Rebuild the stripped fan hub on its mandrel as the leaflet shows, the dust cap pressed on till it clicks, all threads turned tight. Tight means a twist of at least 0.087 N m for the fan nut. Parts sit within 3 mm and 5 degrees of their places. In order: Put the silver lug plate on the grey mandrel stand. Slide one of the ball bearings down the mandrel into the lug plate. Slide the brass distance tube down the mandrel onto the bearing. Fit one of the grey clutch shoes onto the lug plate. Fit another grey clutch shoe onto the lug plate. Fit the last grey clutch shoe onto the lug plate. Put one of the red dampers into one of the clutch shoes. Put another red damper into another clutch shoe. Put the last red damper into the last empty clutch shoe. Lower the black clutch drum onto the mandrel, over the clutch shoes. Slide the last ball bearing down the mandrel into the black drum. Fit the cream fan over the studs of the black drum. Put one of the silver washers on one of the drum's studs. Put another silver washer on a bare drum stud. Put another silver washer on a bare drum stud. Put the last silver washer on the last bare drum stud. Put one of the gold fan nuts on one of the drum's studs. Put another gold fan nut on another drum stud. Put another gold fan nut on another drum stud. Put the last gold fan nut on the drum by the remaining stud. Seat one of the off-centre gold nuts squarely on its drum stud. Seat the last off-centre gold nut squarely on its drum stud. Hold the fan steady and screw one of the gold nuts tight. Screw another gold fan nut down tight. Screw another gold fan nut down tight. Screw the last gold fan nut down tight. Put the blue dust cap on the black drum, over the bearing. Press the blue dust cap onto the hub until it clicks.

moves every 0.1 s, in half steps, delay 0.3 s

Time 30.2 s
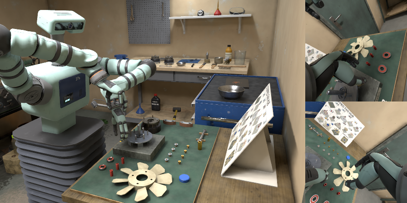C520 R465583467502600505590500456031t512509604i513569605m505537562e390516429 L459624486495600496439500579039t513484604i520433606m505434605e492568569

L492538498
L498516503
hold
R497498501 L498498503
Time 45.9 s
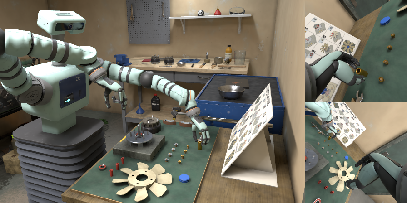C520 R465582464500600500592500462031t512509604i513569605m505537562e387516428 L548638496500600500439500579030t512482604i520439605m505440605e492584575

hold
Lt501496500i500505500m500505500
hold
Li500505500m500505500
Lt500497500i500505500m500505500
Lt500497500i500505500m500505500
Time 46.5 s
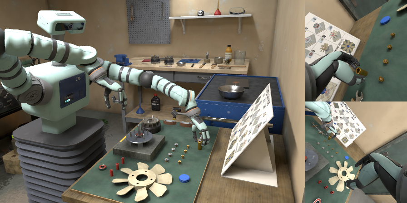C520 R465582464500600500592500462031t512509604i513569605m505537562e387516428 L548638496500600500439500579029t512481604i520440605m505440605e492584575

Li500505500m500505500
Lt500497500i500506500m500505500
Lt500497500i500506500m500505500
Lt500501501i499506500m500499500
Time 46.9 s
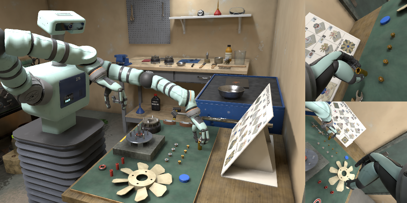C520 R465582464500600500592500462031t512509604i513569605m505537562e387516428 L548638496500600500439500579018t513477604i520447605m505447605e492584575

Lt500495499i499502499m500502499
Lt501488496i498504497m500505497
Lt501487496i499503498
L496490502
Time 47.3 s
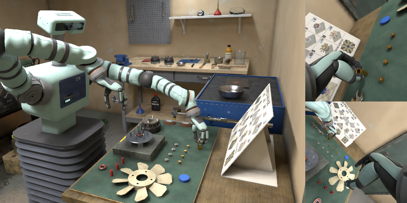C520 R465582464500600500592500462031t512509604i513569605m505537562e387516428 L548638496500600500439500579014t513477605i521452606m505451606e492584575

L496478502t501489497i499506498m499507497
L489462503500502500500
L472446504500504500500
L449442506500506500500t501488497
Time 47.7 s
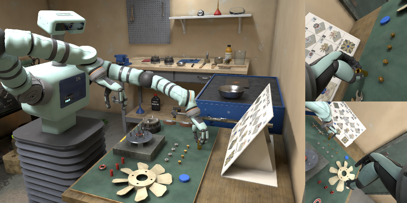C520 R465582464500600500592500462031t512509604i513569605m505537562e387516428 L548637496500600500439500579012t513475604i520451605m506450605e492584575

L427448509500508500500t501487496i499507498m500507497e510466548
L413454512500510500500t501485496m500508497
L408456512502510501500t501484495i498508497
L408458512501510503500
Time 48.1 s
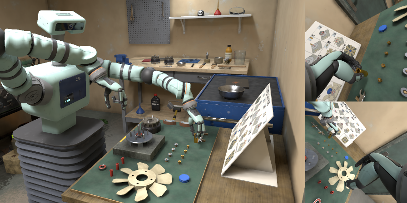C520 R465582464500600500592500462031t512509604i513569605m505537562e387516428 L542628497500600500441500581011t513475604i520452605m505451605e494579581

L409458510501510503500t501485495m499509496
L409456510501510503500
L409456510501510503500
L408458512502512501500
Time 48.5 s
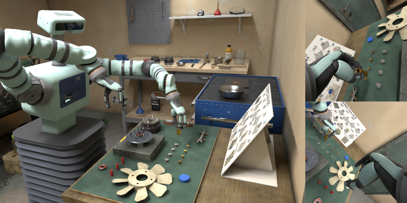C520 R465582464500600500592500462031t512509604i513569605m505537562e387516428 L523619499501600500447501585010t513474604i520452605m505451606e496572592

L407456511502512501500
L408458509501510503500
L408460509501510503500
L422476509502510501500
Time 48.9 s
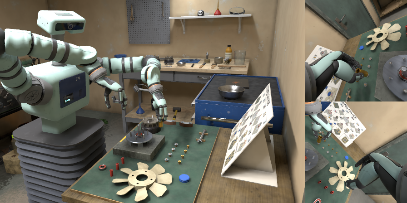C520 R465582464500600500592500462031t512509604i513569605m505537562e387516428 L503610501501600500454500589010t513474604i520452605m504451606e495566596

L448506508
L472520504499504502500
L489512503499502502500t500487496i499506498m501507496
L496502502t500490497i499505498m501506497
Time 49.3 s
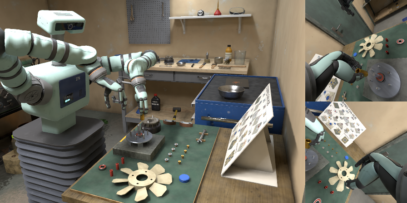C520 R465582464500600500592500462031t512509604i513569605m505537562e387516428 L484602503501600500461500592010t513474604i520452605m504451606e495559596

hold
L497498501
Li499504499
hold
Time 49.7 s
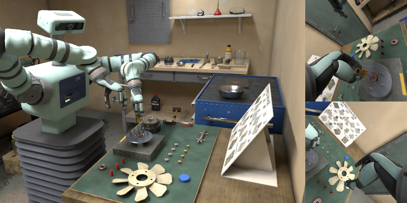C520 R465582464500600500592500462031t512509604i513569605m505537562e387516428 L481606503500600500462500593011t513475604i520452605m505451605e495561596

hold
hold
hold
L499498502
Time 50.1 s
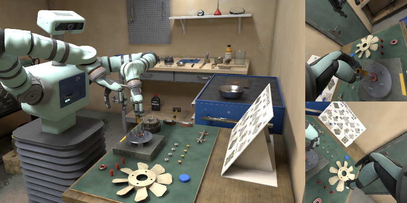C520 R465582464500600500592500462031t512509604i513569605m505537562e387516428 L481606503500600500462500593011t512475604i520452605m506451605e495561596

hold
L499496502
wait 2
L500502500
L501506498
L500506500
L499508502
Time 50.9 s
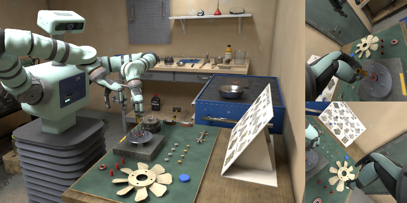C520 R465582464500600500592500462031t512509604i513569605m505537562e387516428 L481606503500600500462500593011t512475604i520452606m506451605e495561596

L497514501
L497522501
L499536502
L498544503
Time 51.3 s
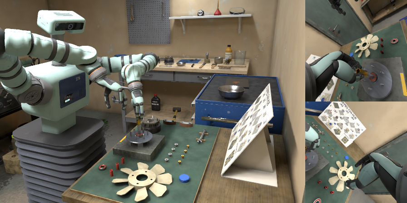C520 R465582464500600500592500462031t512509604i513569605m505537562e387516428 L482609503500600500462500593011t512475604i520452606m506451605e495562596

L496534502
L497520501
L499508502t501488497i499505498m499507497
hold
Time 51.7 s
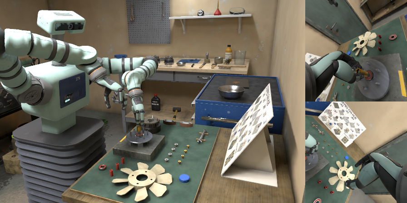C520 R465582464500600500592500462031t512509604i513569605m505537562e387516428 L482617503500600500462500593011t512475604i520452606m506450605e495568596

hold
L499498502t501491498i499504499m500505498
Lt500497499i500501499m500502499
Lt500501500i500499500m500499500
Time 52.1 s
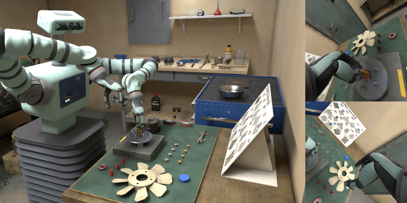C520 R465582464500600500592500462031t512509604i513569605m505537562e387516428 L482619503500600500462500593011t513474604i520452605m505451605e495570595

Lt500501500i500499500m500499500
Lt500502500i500498500m500498500
Lt500502500i500498500m500498500
Lt500506500i500493500m500493500
Lt500507500i500490500m500491500
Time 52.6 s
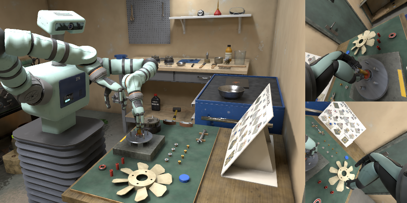C520 R465582464500600500592500462031t512509604i513569605m505537562e387516428 L482619503500600500462500593014t513476604i521450606m505449606e495570595

Lt500504500
Lt500501500i499495500
hold
hold
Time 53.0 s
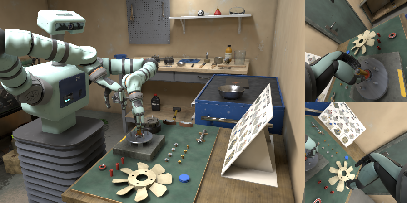C520 R465582464500600500592500462031t512509604i513569605m505537562e387516428 L482619503500600500462500593028t512482605i521443605m505441606e495570595

L497494501
L497478501
L500462507500502500500
L513462529503510502500
L527470552508518502500
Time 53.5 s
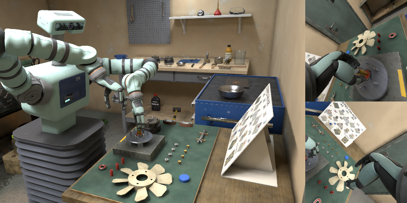C520 R465582464500600500592500462031t512509604i513569605m505537562e387516428 L482619503500600500462500593030t512482605i520440605m505439606e495570595

L540492569511524505500
L547512580512528503500
L549520584512530503500
L549522584515530502500
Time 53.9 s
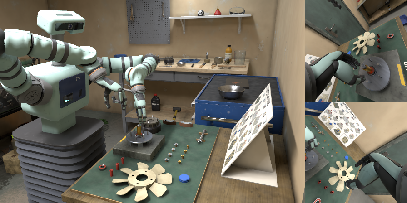C520 R465582464500600500592500462031t512509604i513569605m505537562e387516428 L485612509499600503469497595030t512482605i520440605m505439606e495565602

L548522583516528500500
L547522585514528499500
L545522584514530499500
L545522584514530499500
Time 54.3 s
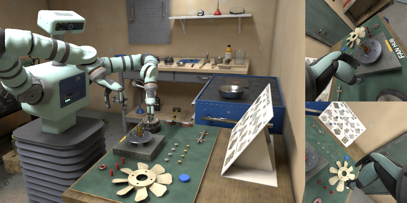C520 R465582465500600500592500462031t512509604i513569605m505537562e387516428 L496616527499599513491487599030t512482605i520440605m505439606e491566617

L548524583514530499500
L548524583515530498500
L546528582515528495500
L539532573512526496500
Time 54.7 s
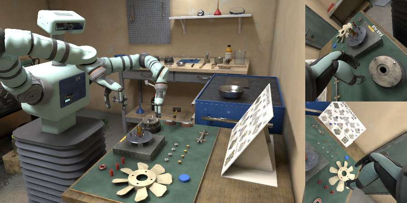C520 R465582465500600500592500462031t512509604i513569605m505537562e387516428 L506622546503597522513477597030t512482605i520440605m505439606e487567627

L525540551509518496500
L510542525506508499500
L502528508
L500510500
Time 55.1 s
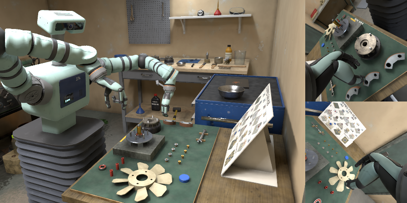C520 R465582465500600500592500462031t512509604i513569605m505537562e387516428 L517628564511595530533468589030t512482605i520440605m505439606e484569632

L497500498501500498500
hold
hold
hold
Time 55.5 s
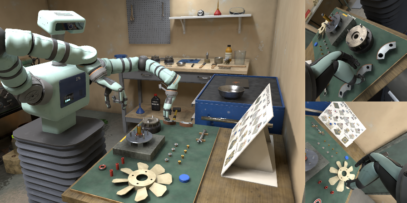C520 R465582465500600500592500462031t512509604i513569605m505537562e387516428 L519635567513594531536466587030t512482605i520440605m505439606e484573632

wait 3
L498496499
hold
hold
L497518498
L497538498500502500500
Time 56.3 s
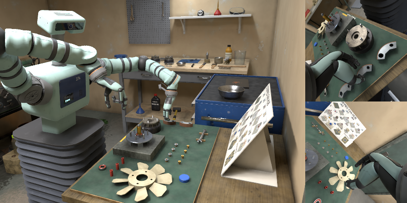C520 R465582465500600500592500462031t512509604i513569605m505537562e387516428 L519635567513594532536466587030t512482605i520440605m505439606e484572632

L497534501
L497522501
L497510501
hold
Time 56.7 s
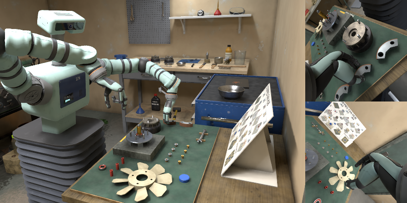C520 R465582465500600500592500462031t512509604i513569605m505537562e387516428 L519641567513594532537466586030t512482605i520440605m505439606e484575631

L499500502
Li501499500
Lm500500499
hold
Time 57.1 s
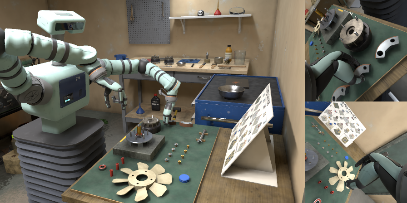C520 R465582465500600500592500462031t512509604i513569605m505537562e387516428 L519643567513594531537466587030t512482605i520440605m505439606e484577631

Lt500496500i500502500m500503500
Lt500495500i500504500m500504500
Lt500495500m500504500
Lt500495500i500504500m500505500
Lt500495500i500504500m500504500
Lt500500499i500499500m500499500
Lt501490497i499504499m500504498
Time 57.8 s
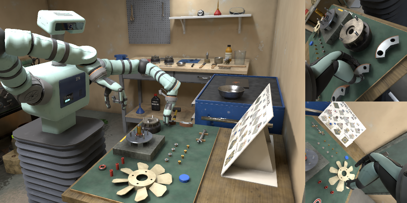C520 R465582465500600500592500462031t512509604i513569605m505537562e387516428 L519643567513594531537466587023t513478605i520443605m505443605e484577631

Lt502480493i499508497m500508496
L497494501t503474490i498513496m499512495
L497484501t502477491m499512495
L497468498i498513496m499513495
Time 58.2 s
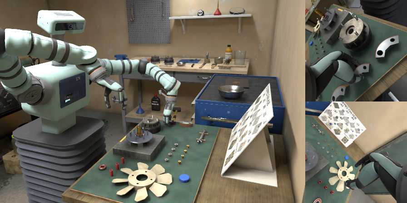C520 R465582465500600500592500462031t512509604i513569605m505537562e387516428 L519643567513594532537466586020t513477604i520444605m505444605e484577631

L490442489500502500500
L482422475500506500500
L469426455499510502500
L454440434496516502500
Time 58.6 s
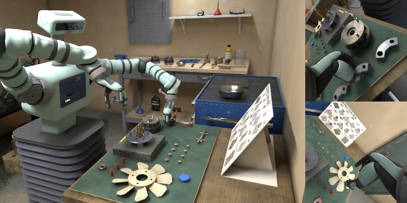C520 R465582465500600500592500462031t512509604i513569605m505537562e387516428 L519640567513594532537466586016t513473604i520445605m505445605e484575631

L446454420495518504500e523486455
L444464416495520504500e525490447
L442470415495520504500
L442470415495520504500
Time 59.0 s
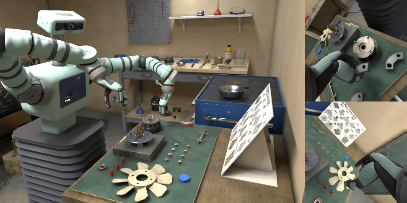C520 R465582465500600500592500462031t512509604i513569605m505537562e387516428 L512625557515594529544467584016t513474604i520445605m505445605e486569628

L442468415495520504500
L442470415496520502500
L442470415496520502500
L441470417495520504500
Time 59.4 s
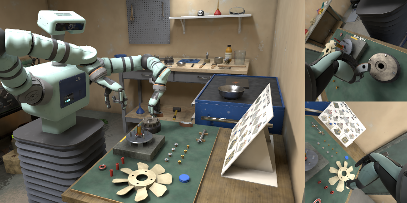C520 R465582465500600500592500462031t512509604i513569605m505537562e387516428 L500618538517596524557471577016t513474604i520445605m505445605e492567615

L441470417495520504500
L442476418495520504500
L446496420495518504500
L451520427495516504500
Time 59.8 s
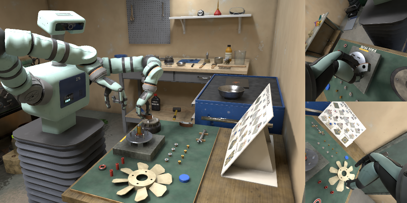C520 R465582464500600500592500462031t512509604i513569605m505537562e387516428 L487612518518597519569474568016t513474604i520445605m505445605e495566597

L467540454496512502500
L484548483
L496532500
L500512504
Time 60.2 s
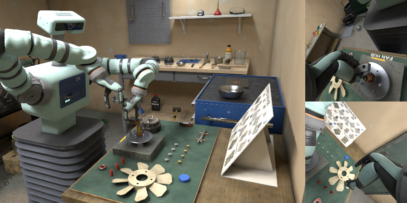C520 R465582464500600500592500462031t512509604i513569605m505537562e387516428 L476612500517598514579478557016t513474604i520445605m505445605e494568577

hold
hold
hold
hold
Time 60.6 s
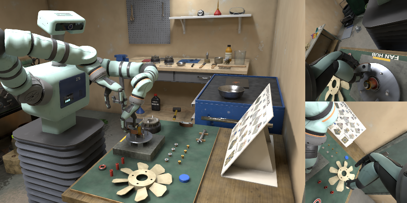C520 R465582464500600500592500462031t512509604i513569605m505537562e387516428 L474620498517598513580479556016t513474604i520445605m505445605e494573575

hold
L500496504
hold
hold
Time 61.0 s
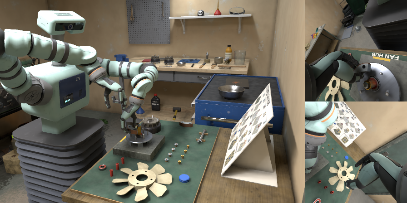C520 R465582464500600500592500462031t512509604i513569605m505537562e387516428 L474620497517598513580479556016t513474604i520445605m505445605e494573575

Lt501479491
hold
L499498502
L501502503501500503500
L501506503500500504500
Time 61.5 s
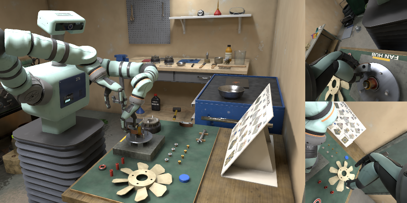C520 R465582464500600500592500462031t512509604i513569605m505537562e387516428 L474620498517598513580479556016t513473604i520445605m505445605e494573575

L499506502
L499504502
L499504502
L499508502
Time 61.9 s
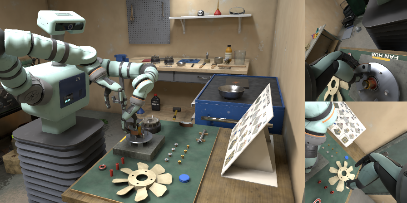C520 R465582464500600500592500462031t512509604i513569605m505537562e387516428 L474621498515598513581480556016t512474603i520445605m505445605e494574575

L499516502
L499522502
L499518502
L501510503
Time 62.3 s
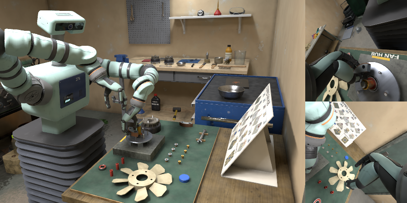C520 R465582464500600500592500462031t512509604i513569605m505537562e387516428 L474623498515598513581481556016t512474603i520445605m505445605e494576575

hold
hold
L498498503
hold
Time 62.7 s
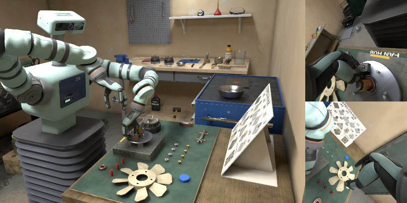C520 R465582464500600500592500462031t512509604i513569605m505537562e387516428 L474627498515598513581481556016t512473603i520445605m505445605e493578575

hold
Lt502479493m500513494
Lt502484495i499510497m500510496
Lt500494499i500503499m500504499
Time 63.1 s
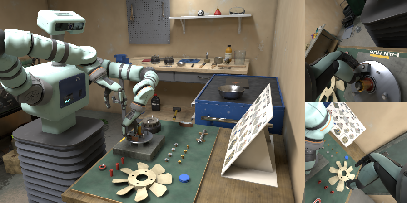C520 R465582464500600500592500462031t512509604i513569605m505537562e387516428 L474627498515598513581481556016t512474603i520445605m505445605e493579575

Lt500500499i500499500m500499500
Lt500501499i500498500
Li500498500m500498500
Lt500501500
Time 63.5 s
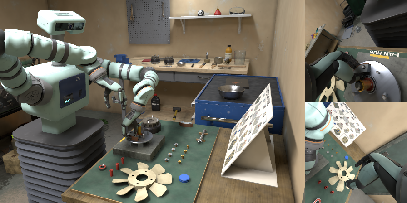C520 R465582464500600500592500462031t512509604i513569605m505537562e387516428 L474627498515598513581481556017t512474604i520445605m505445605e493579575

L501494503
L501478503t500502500
L501456503m499501499
L500430504
